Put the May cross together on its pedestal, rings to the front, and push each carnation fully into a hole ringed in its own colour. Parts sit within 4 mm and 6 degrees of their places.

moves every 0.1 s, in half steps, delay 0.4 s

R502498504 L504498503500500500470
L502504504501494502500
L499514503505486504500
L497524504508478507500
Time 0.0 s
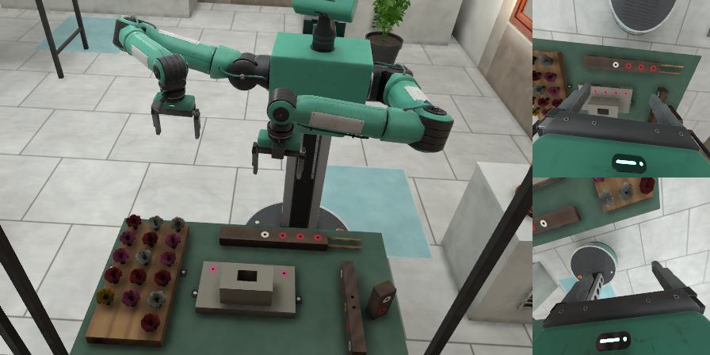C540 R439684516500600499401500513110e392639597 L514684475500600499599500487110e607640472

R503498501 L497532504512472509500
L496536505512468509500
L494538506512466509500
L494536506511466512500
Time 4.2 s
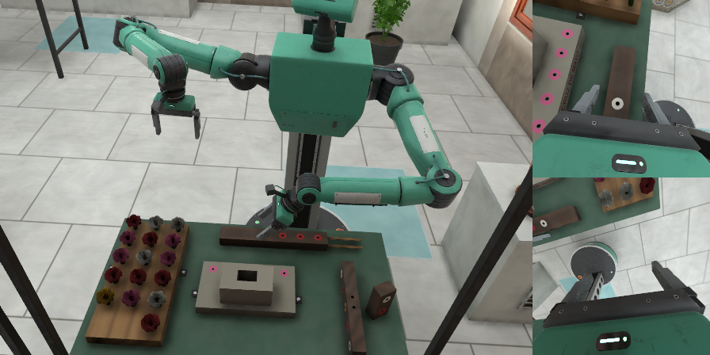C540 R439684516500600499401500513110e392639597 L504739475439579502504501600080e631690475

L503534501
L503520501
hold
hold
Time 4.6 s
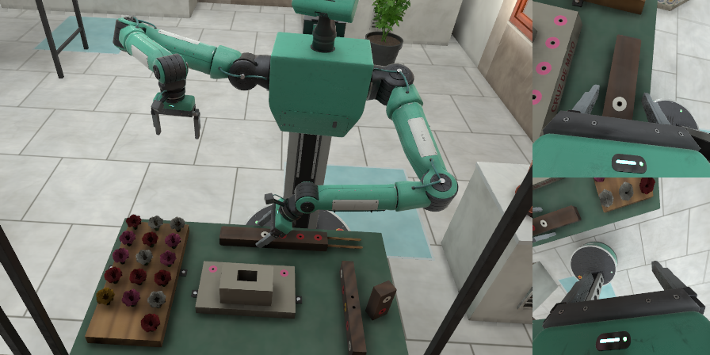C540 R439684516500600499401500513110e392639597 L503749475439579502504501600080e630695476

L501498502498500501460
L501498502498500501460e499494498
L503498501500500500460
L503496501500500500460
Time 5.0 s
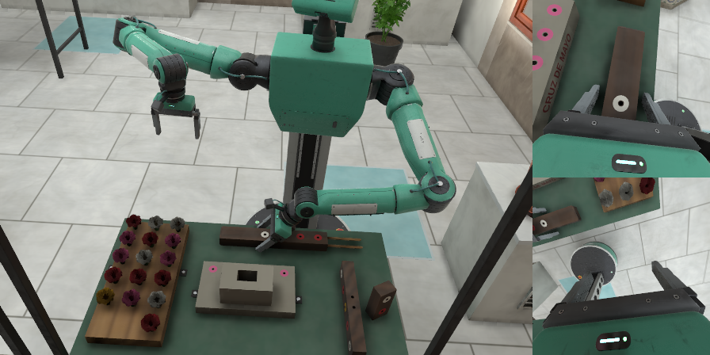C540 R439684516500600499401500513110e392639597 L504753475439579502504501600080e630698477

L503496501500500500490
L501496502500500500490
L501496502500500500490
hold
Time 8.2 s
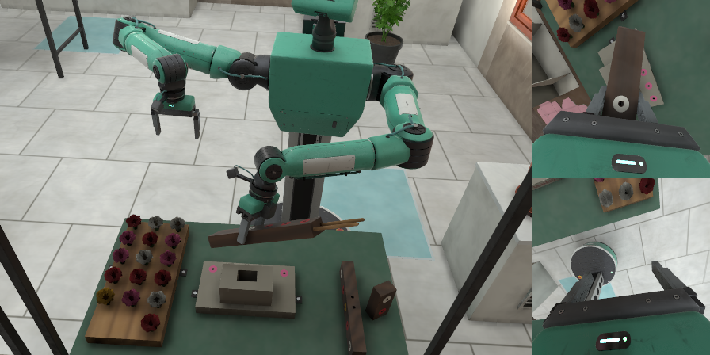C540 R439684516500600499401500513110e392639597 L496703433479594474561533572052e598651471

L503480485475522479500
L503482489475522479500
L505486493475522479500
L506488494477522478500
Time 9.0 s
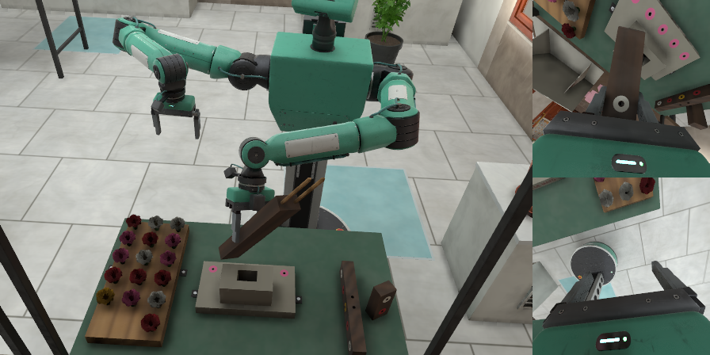C540 R439684516500600499401500513110e392639597 L495694423495585447589528537052e589640474

L504492498478520480500
L504496498478520480500
L502500499481518483500
L504508500486514487500
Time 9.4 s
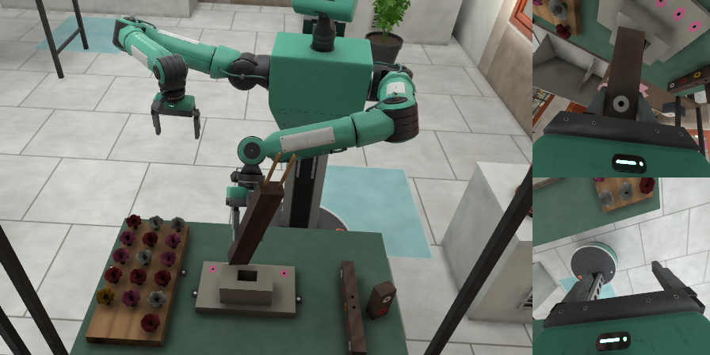C540 R439684516500600499401500513110e392639597 L496693422498575434597518518052e587636476

L505518502488510491500
L504514503493506495500
hold
hold
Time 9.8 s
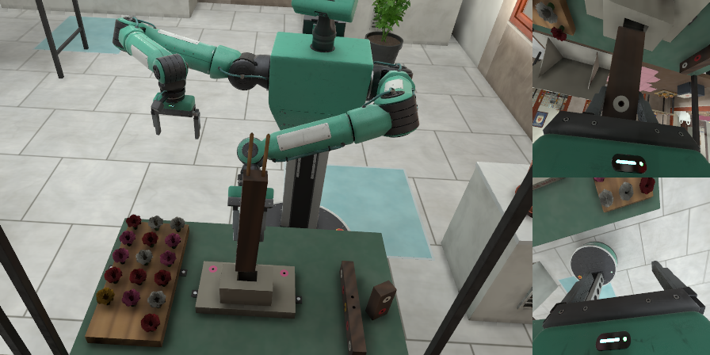C540 R439684516500600499401500513110e392639597 L496693421498565424600505502052e586633477

hold
L501504502
L499510503
L499514503
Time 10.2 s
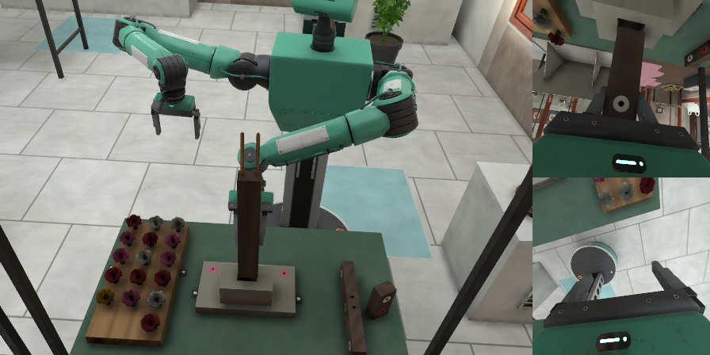C540 R439684516500600499401500513110e392639597 L496696421497561421600500497052e586633477

L502512504
L502512504
L502510504
L502506504
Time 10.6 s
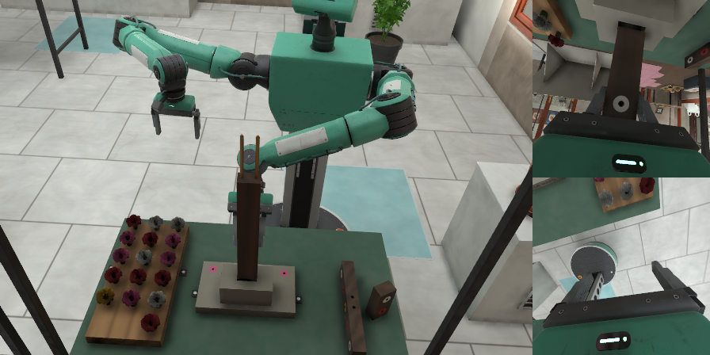C540 R439684516500600499401500513110e392639597 L496697421497561421600500497052e585634477

hold
hold
hold
L504512503
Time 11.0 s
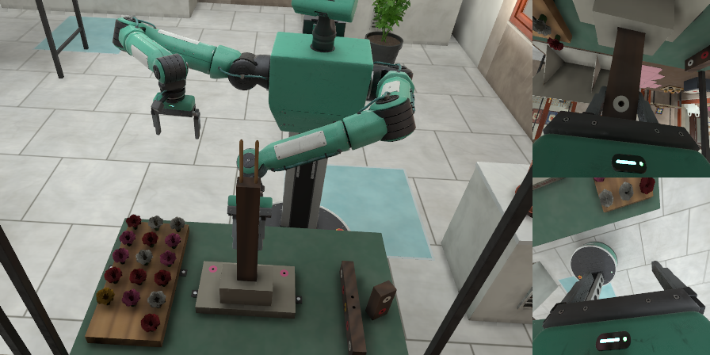C540 R439684516500600499401500513110e392639597 L495701421497561421600500497052e585636477

L504532503
L501548502
L501548502
L504544503
L504536503501500502500
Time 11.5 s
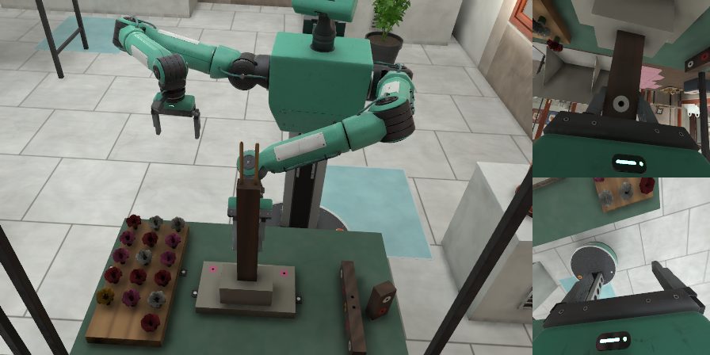C540 R439684516500600499401500513110e392639597 L496703421497561421600500497052e584637476

L504526503
L502514504
L502508504
hold
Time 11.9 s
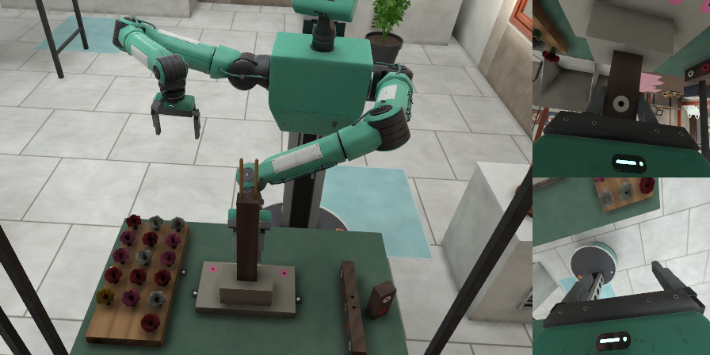C540 R439684516500600499401500513110e392639597 L495713421497561421600500497052e583642476

hold
hold
L503500501500500500520
hold
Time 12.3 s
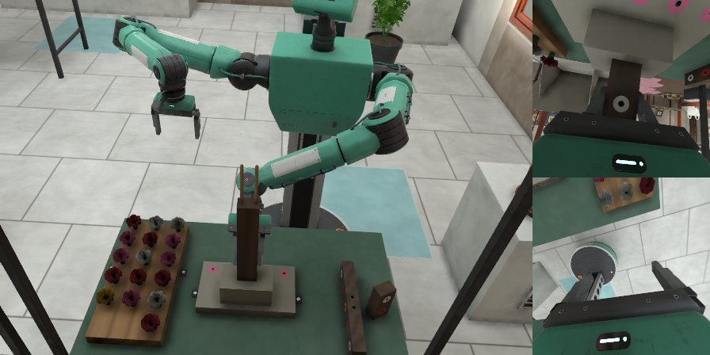C540 R439684516500600499401500513110e392639597 L495716421497561421600500497052e582645475

hold
L502498504
L503490514
L504474532
L509460554503496501500
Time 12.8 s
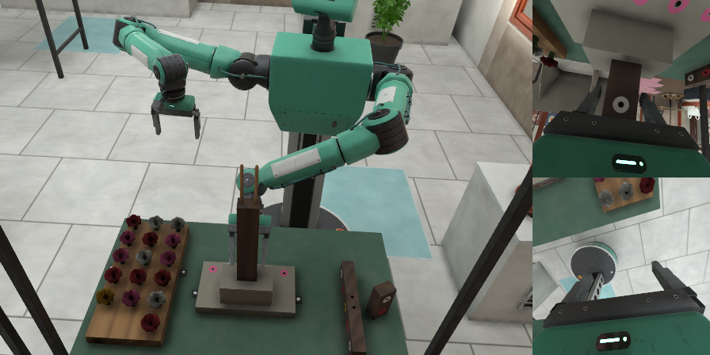C540 R439684516500600499401500513110e392639597 L495717421497561421600500497072e582645475

L520450574506488503500
L528454576509478504500
L536466565512472505500
L539484551515468506500
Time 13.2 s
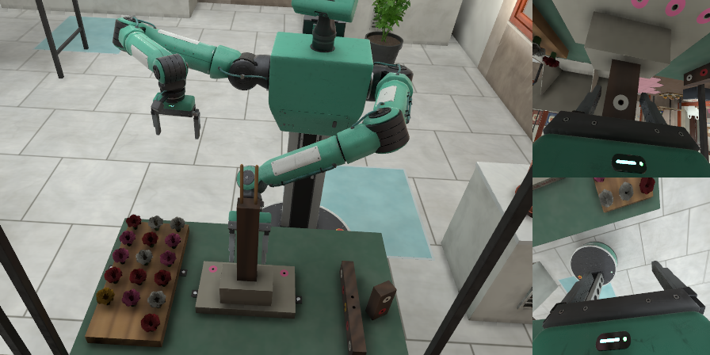C540 R439684516500600499401500513110e392639597 L495715424497561421600500497072e582643476

L544494540517466507500
L554500532517466507500
L565500528515466506500
L578500526515466506500
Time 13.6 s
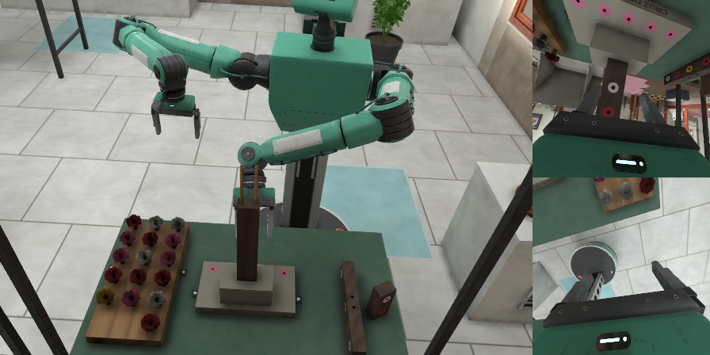C540 R439684517500600499401500513110e392639597 L500706438505565425599503510072e584636476

L588500523515466506500
L598500521517466507500
L605500520517466507500
L609500520515468506500
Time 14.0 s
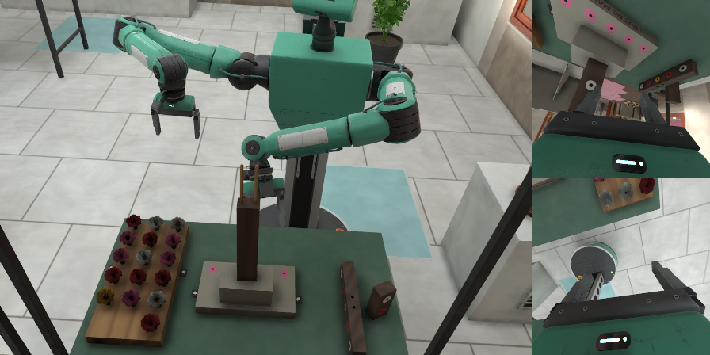C540 R439684516500600499401500513110e392638597 L511706445518574436594506533072e589636475

L611500519515468506500e590496498
L610500517515470506500e592500502
L607500517515470506500
L597500515512474505500
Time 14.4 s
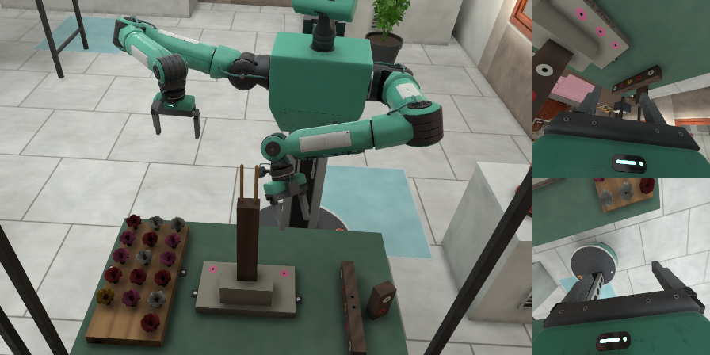C540 R439684516500600499401500513110e392639597 L530706449528582450583505555072e604637472

L576500511510480501500
L548500508505488502500
L521500505
hold
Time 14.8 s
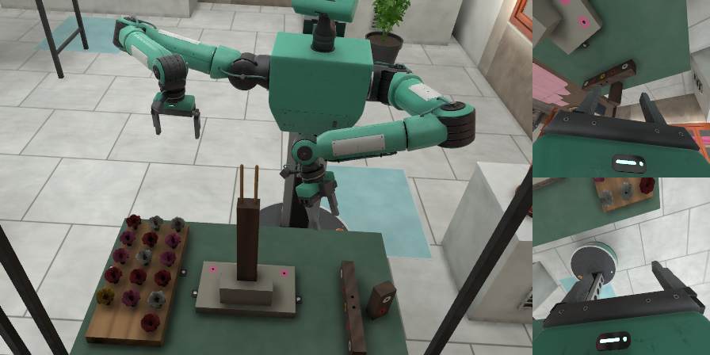C540 R439684516500600499401500513110e392639597 L552707453534588465569502572072e625637473

L501498502
hold
hold
hold
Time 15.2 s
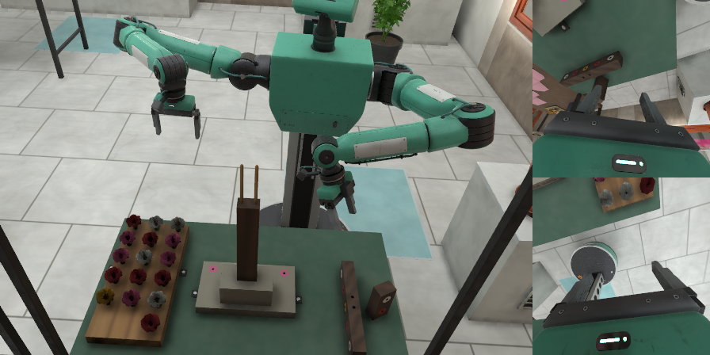C540 R439684516500600499401500513110e392639597 L563707454535590473562500579072e635638474

hold
L503500501
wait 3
R502494504 L501494502
R502480504e502480499 L501480502e496482500
R502462504e502462499 L501462502e497466499
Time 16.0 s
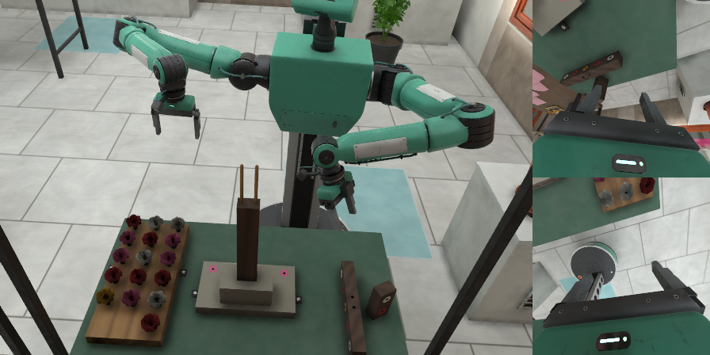C540 R439684516500600499401500513110e392639597 L563707454535590473562500579072e635638474

R502450504e502448499 L504450503500500500500e497454499
R504446503e502444499 L504446503e498454501
R503452501e501450497 L503454501e497458499
R501458502e501456497 L501460502e497462499
R501470502e499464498 L501470502e496468497
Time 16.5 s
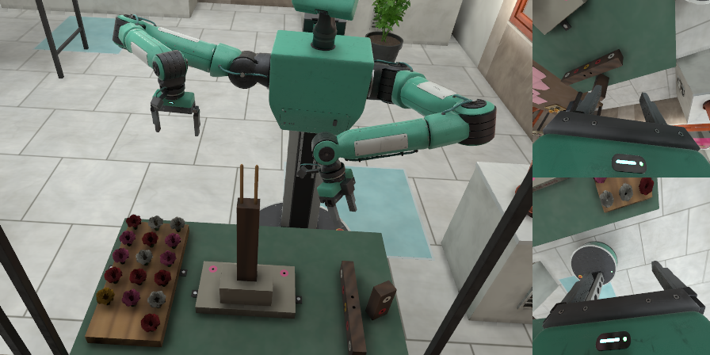C540 R439680516500600499401500513110e393635597 L563703454535590473562500579072e635634474

R502484504e498478496 Le496480497
hold
L504500503
hold
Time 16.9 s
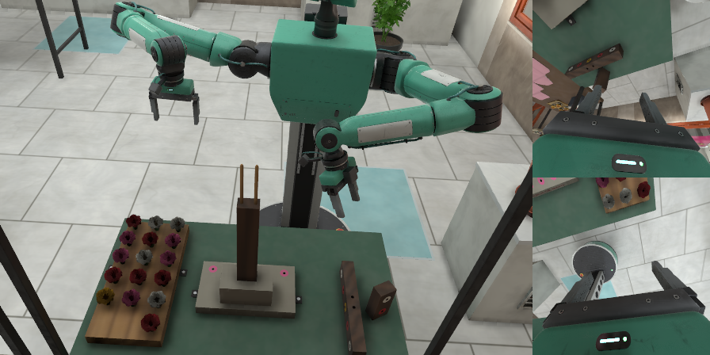C540 R439670516500600499401500513110e393626597 L563694454535590473562499579072e635625475

hold
L503502496498492505478
L504508491496484509500
L505516484494476515500
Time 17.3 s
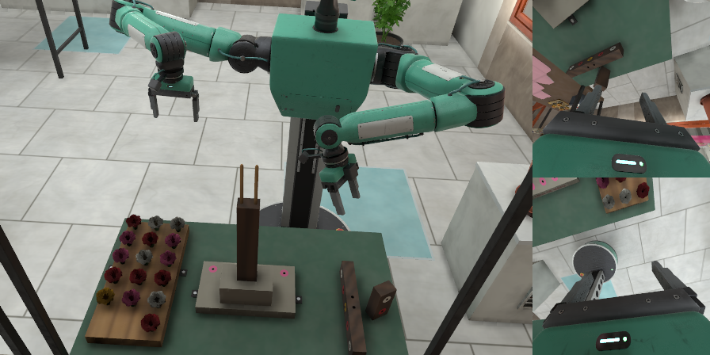C540 R439668516500600499401500513110e392624597 L563692454535590473562499579072e634622474

L504520482492470518500
L503522480490468519500
L503520480490468519500
L503520480490468519500
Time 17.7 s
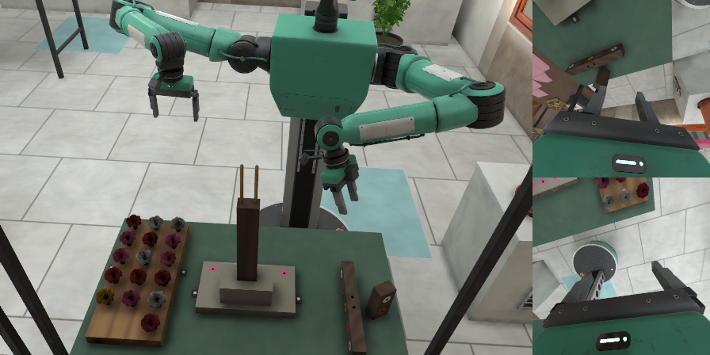C540 R439668517500600499401500513110e392624597 L563693453534590474557502582050e636623474

L506520481490468519500
L505522479490468519500
L505522479491468521500
L505520479491468521500
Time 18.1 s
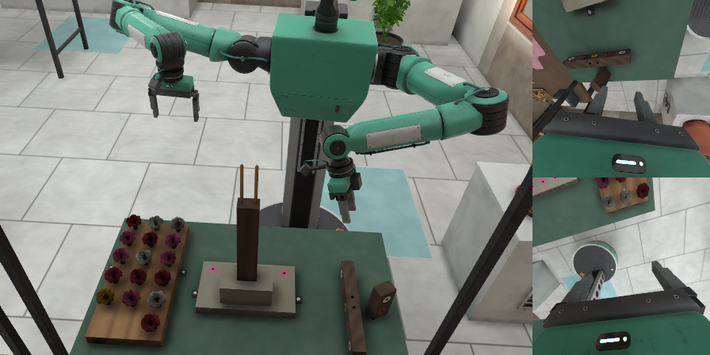C540 R439668516500600499401500513110e392624597 L564697449528593475537514592050e639628474

L503520480490468519500
L503520480490468519500
L502520478490470519500
L504520477490470519500
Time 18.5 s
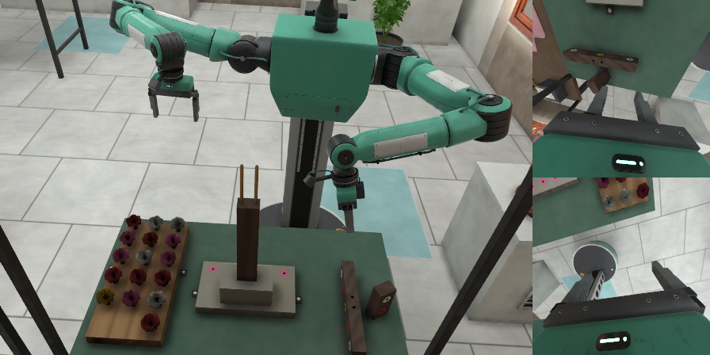C540 R439668516500600499401500513110e392624597 L564702444520594474512524596050e643632475

L505520479490468519500
L505520479491468521500
L504520477491468521500
L505520477492468518500e508520502
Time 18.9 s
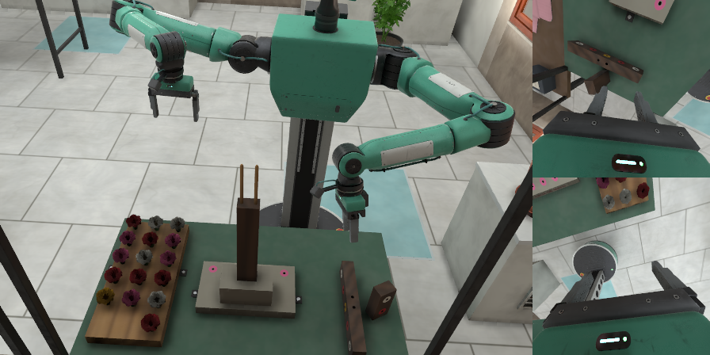C540 R439668516500600499401500513110e392624597 L564707439513595471486531594050e647637475

L505518477492468518500e508520502
L505518479490468519500e508522502
L505520479490468519500e509524504
L504520477490470519500
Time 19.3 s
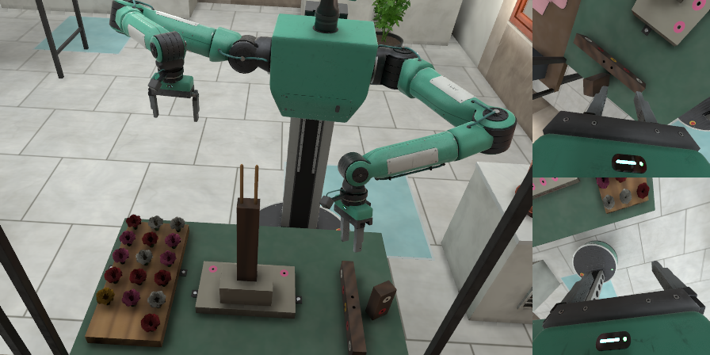C540 R439668516500600499401500513110e392624597 L565711434507594467460533586050e650643476

L504518477490470519500
L505520477490468519500
L506520478491468521500
L506518478491468521500
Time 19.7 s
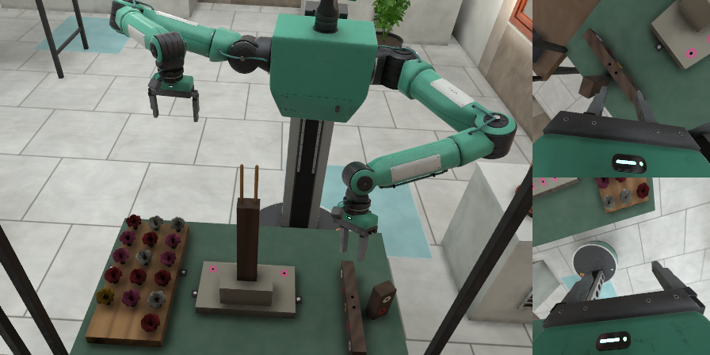C540 R439668516500600499401500513110e392624597 L565716429502593462438531572050e652647477

L506518478490468519500
L505518477490468519500
L504520477490468519500
L505520479492470518500
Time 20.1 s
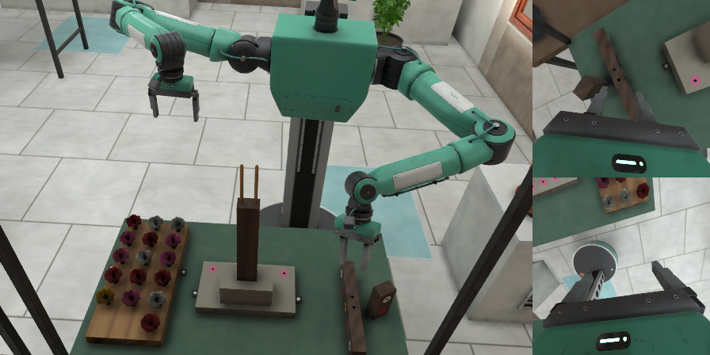C540 R439668516500600499401500513110e392624597 L566720424499590456419525553050e654652478

L505520479492470518500e496524502
L507524480492470518500e494524501
L506526481491472516500
L506532485493480513500
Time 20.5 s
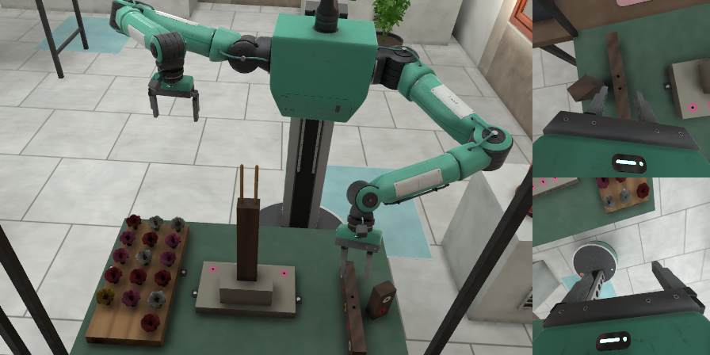C540 R439668516500600499401500513110e392624597 L567724419497586450406515531050e654659479

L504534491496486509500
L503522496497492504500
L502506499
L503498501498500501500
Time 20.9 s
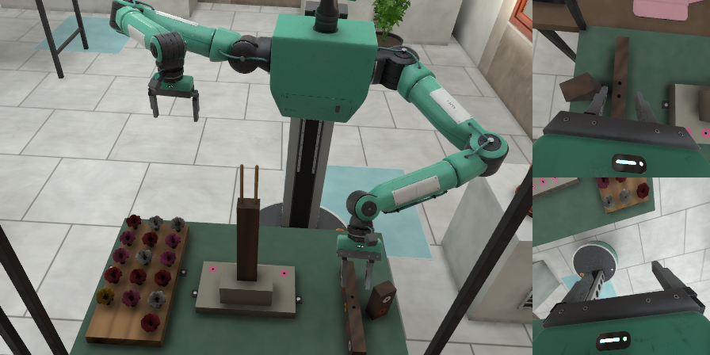C540 R439668516500600499401500513110e392624597 L568730414498583444401504510050e654664479

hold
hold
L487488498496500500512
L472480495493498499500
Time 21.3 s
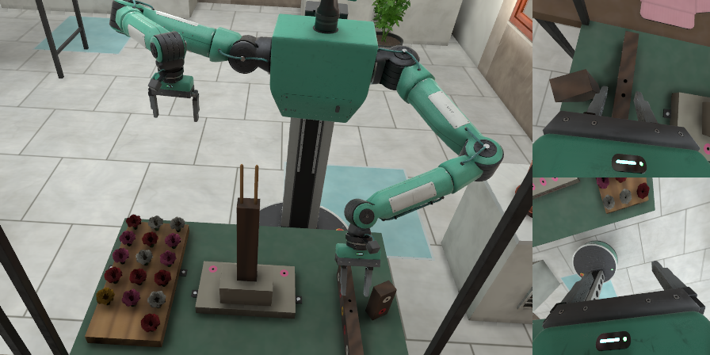C540 R439668516500600499401500513110e392624597 L568734413499581442400501503050e653668480

L468488495493498499500
L477506496496498500500
L490510499
L498504501498500501500
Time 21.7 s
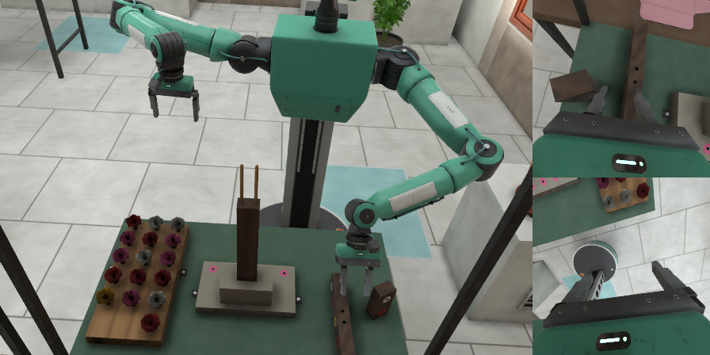C540 R439668516500600499401500513110e392624597 L567734413498581441400500503060e652668480

hold
hold
L497506486
L492518473498498501500
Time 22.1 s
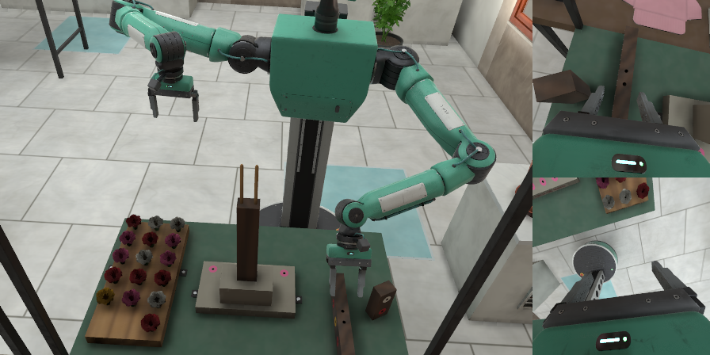C540 R439668516500600499401500513110e392624597 L562734411499579438400500502062e648669478

R501498502 L492534477
L495544491e481518499
L502548499
L501540502
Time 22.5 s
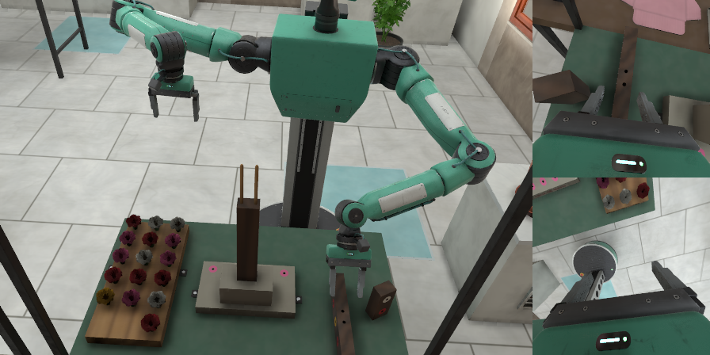C540 R439668517500600499401500513110e392624597 L562734410499578438400500502062e647670478

L502524504
L501508502
hold
L501498502500500500460
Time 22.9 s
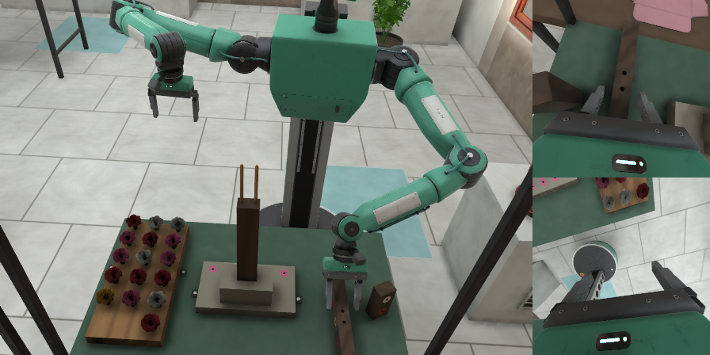C540 R439668516500600499401500513110e392624597 L560743407499578437400500501062e643674477

L503498501500500500460
L503498501500500500460
L503498501500500500466
hold
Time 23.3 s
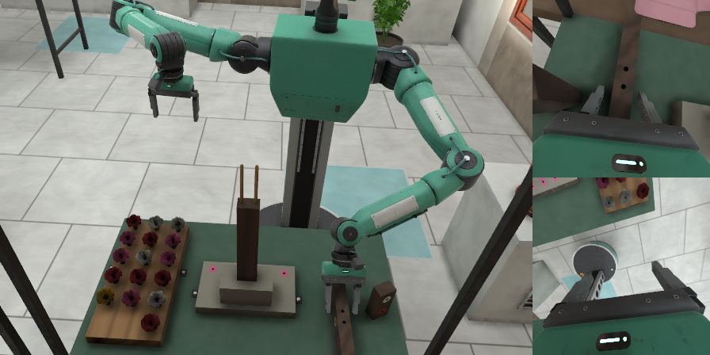C540 R439668516500600499401500513110e392624597 L560746407499578437400500501062e642676478

hold
L500470500500502500500
L499442498
L490416490498508501500
L481408485498514501500e502448487
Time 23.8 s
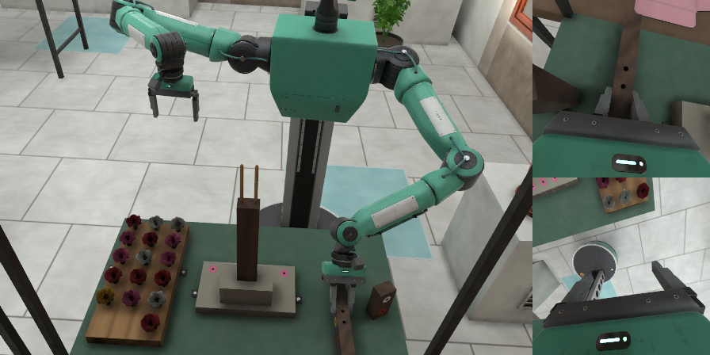C540 R439668516500600499401500513110e392624597 L560746407499578437400500501034e642676478

L473396476498520501500
L469394472500522500500
L464394472500524500500
L459392475498528501500
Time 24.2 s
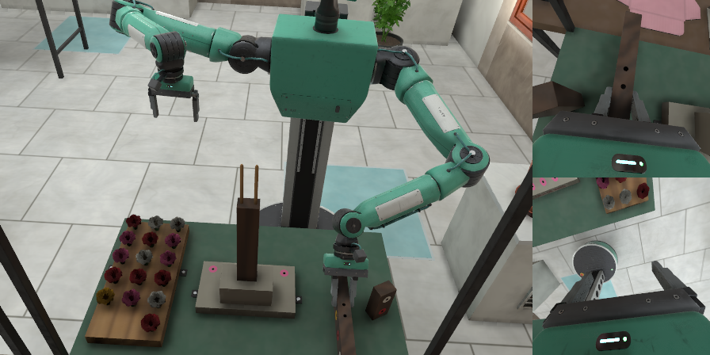C540 R439668516500600499401500513110e392624597 L559735405496578438400500506034e644671477

L456390483496532502500
L456388490496534500500e484446491
L454388495497534499500e479444491
Re501496497 L452388499498536501500e477450492
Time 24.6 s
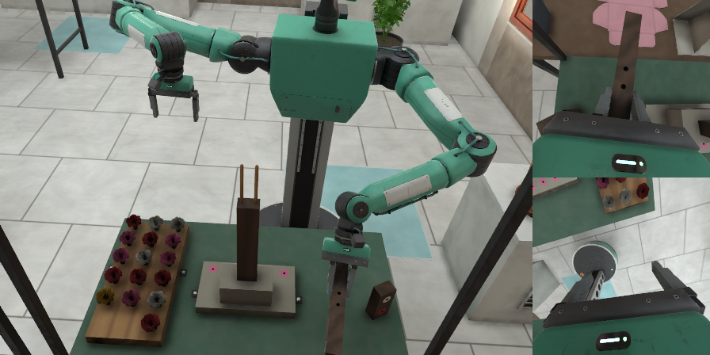C540 R439668516500600499401500513110e392624597 L551714400487579440402500522034e642659474

L452390504498538501500
L452390508498538501500
L452390513500538500500
L451392515500540500500
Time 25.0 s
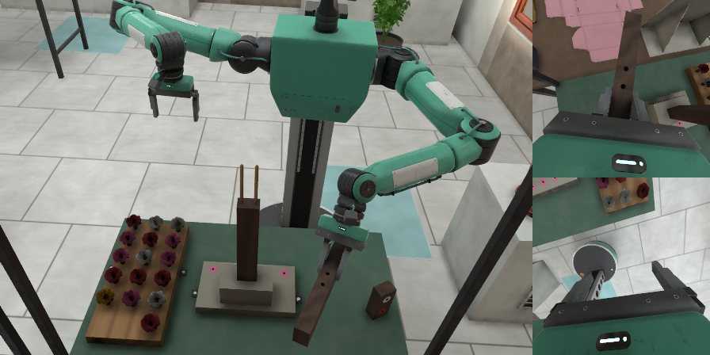C540 R439668516500600499401500513110e392624597 L541691397472578444411501545034e640648473

L451392515498540501500
L452396517498540501500
L454398520498538501500
L454398525498538501500
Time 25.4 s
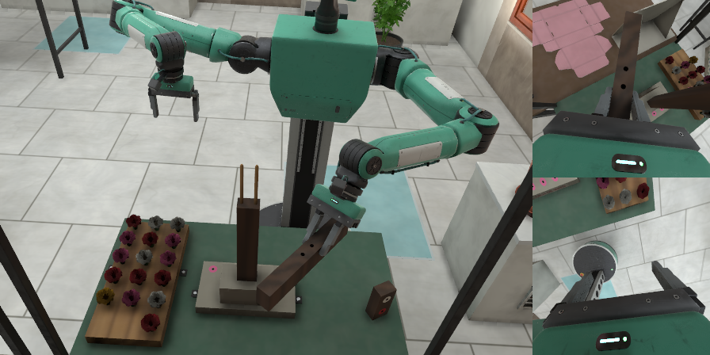C540 R439668516500600499401500513110e392624597 L531669399458579455427501569034e634639471

L455402529498540501500
L456404533498540501500
L458412539498540501500
L460420547498538501500
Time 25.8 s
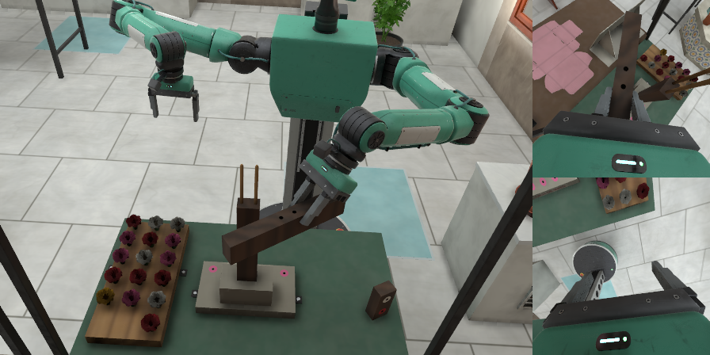C540 R439668516500600499401500513110e392624597 L520648403447579469450501587034e625632471

L462434560498538501500
L467450568501536502500
L475478559501528502500
L483502544500520500500
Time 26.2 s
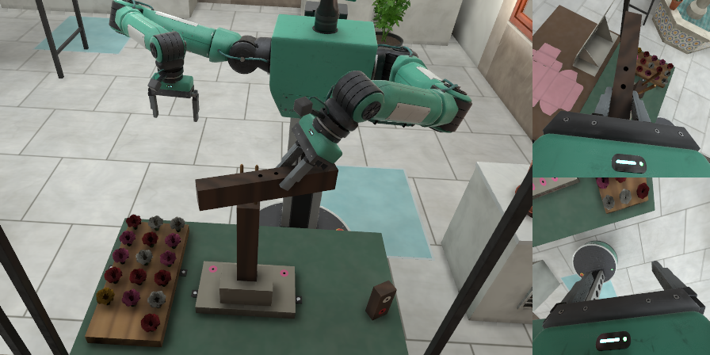C540 R439668516500600499401500513110e392624597 L510630410441579486478501597034e612624472

L494508522
hold
L504496503499500503500
hold
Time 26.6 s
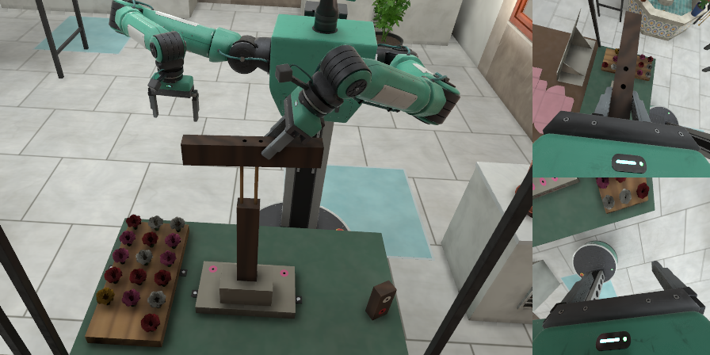C540 R439668517500600499401500513110e392624597 L503622422439579500501501600034e604620473

hold
L505504504501500502500
L503512505502500504500
L502514504
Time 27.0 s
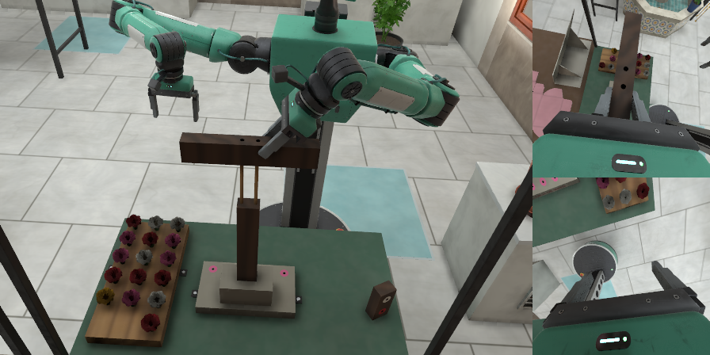C540 R439668516500600499401500513110e392624597 L503624423439579501504501600034e604621473

L504512503
L504512503
L503512505
hold
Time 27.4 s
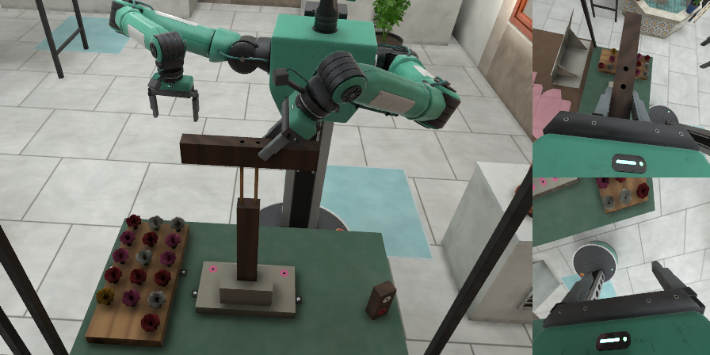C540 R439668516500600499401500513110e392624597 L502625424438578502504500600034e605622472

L504500503
hold
hold
hold
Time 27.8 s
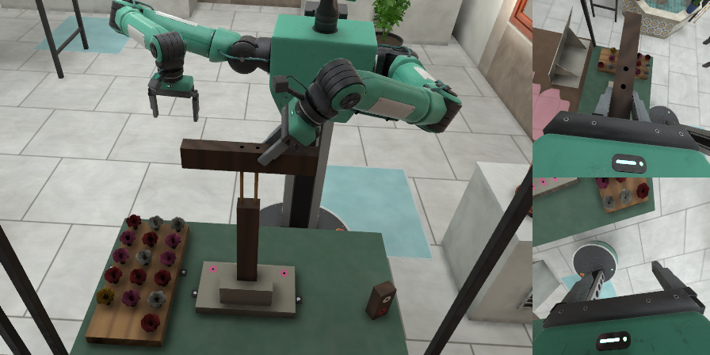C540 R439668516500600499401500513110e392624597 L502629424438578502504500600034e606624472

hold
hold
L505494504
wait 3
L504518503
L504542503
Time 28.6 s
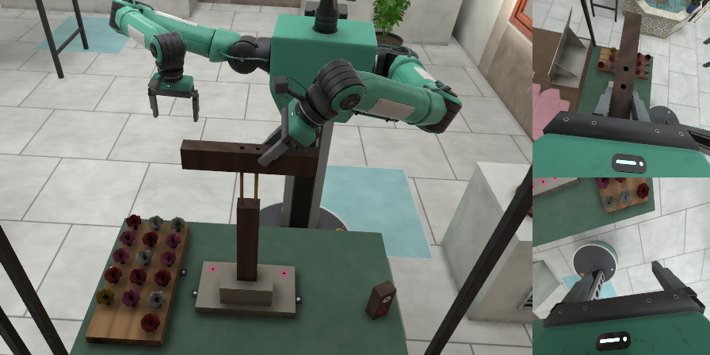C540 R439668516500600499401500513110e392624597 L502629423438578502504500600034e606625472

L504558503
L504558503
L502560504
L503560505
